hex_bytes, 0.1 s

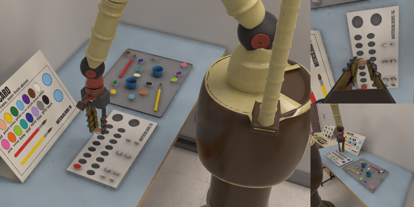R -202 1194 1259, 0 100 1, 88 1 -48, 30. Base. Camera 1284, 0 65 76, 100 -1 0

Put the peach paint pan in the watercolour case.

6A07FE8258048007BACD1800800800
